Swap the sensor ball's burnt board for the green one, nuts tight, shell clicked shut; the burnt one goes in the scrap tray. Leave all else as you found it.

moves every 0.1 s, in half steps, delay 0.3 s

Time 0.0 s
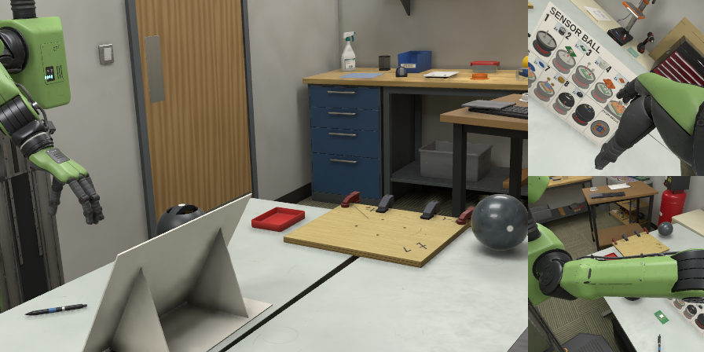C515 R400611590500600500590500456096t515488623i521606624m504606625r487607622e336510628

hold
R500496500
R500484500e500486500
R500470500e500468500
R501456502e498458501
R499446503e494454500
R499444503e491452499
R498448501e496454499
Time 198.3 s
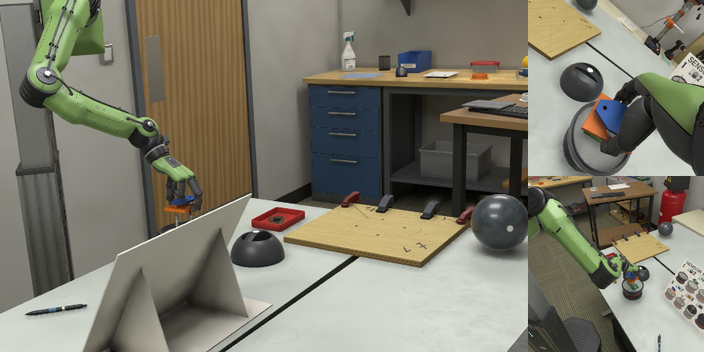C515 R440644702502600499584498445065t515507624i524587625m506587625r490542556e358558697

hold
hold
hold
hold
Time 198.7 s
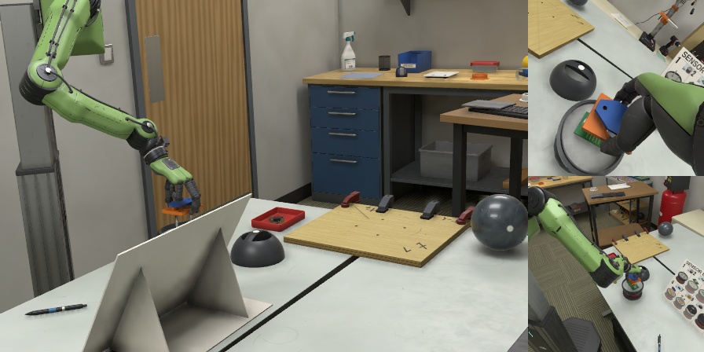C515 R440644699502600499582498443065t515507624i524587625m506587625r490542556e358556696

R499498503
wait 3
R501506502
R501514502
R501516502501502502500
R500512500
R500508500
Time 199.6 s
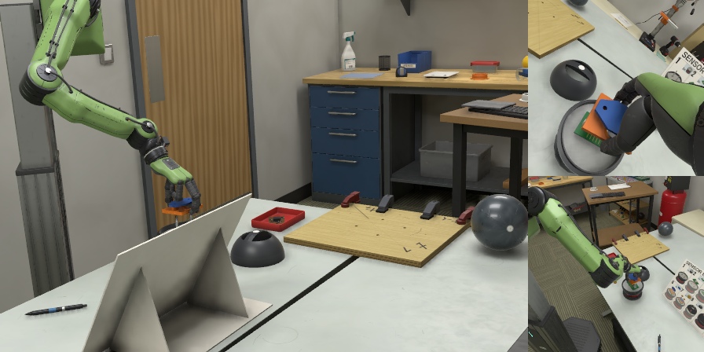C515 R440644699501600499582498443065t515507624i524587625m506587625r490542556e358557696

hold
hold
hold
hold
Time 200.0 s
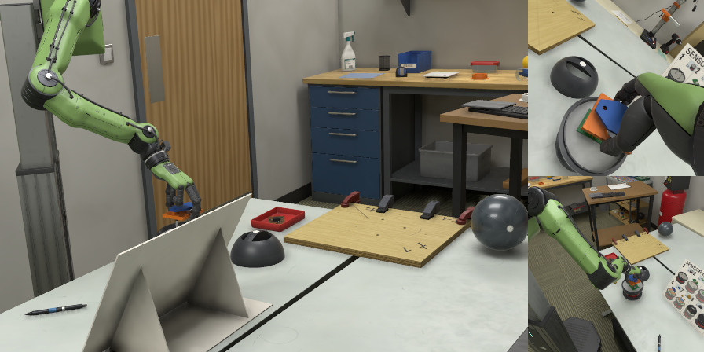C515 R440647699501600499582499442065t515507624i524587625m506587625r490542556e358560699

R500520500t502517499i500491500r500501499
R500540500503500501500
R501540502503500501500
R501526502t501513500i500494500m500493499
R500514500t500504500i500498500m500498500
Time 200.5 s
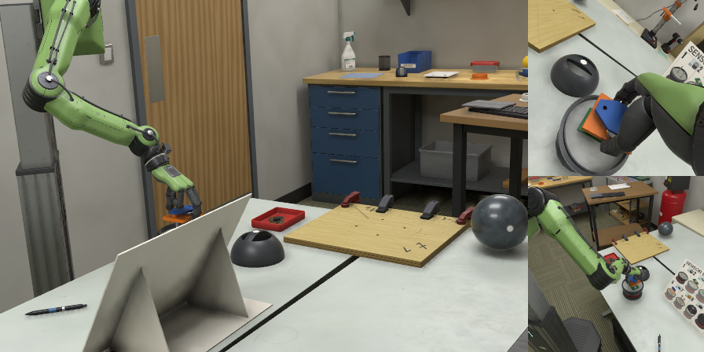C515 R440650699500600500582500442065t515507624i524587625m506587625r490543556e358561700

R500504500500500500500t500499500i500501500m500501500
Rt500498500i500502500m500502500
Rt500497500i500503500m500503500
Rt500496500i500504500m500504500
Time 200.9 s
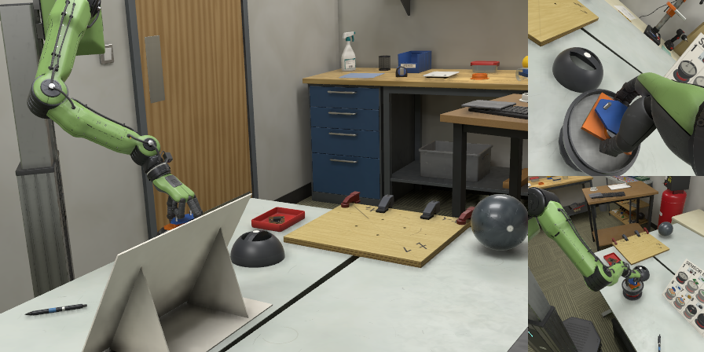C515 R440656699500600501582501442067t515505624i524587625m506587625r490543555e358566704

Rt500495500i500505500m500505500r500498504
Rm500504500r500499505
Rr500499505
Ri499501500r500499506
hold
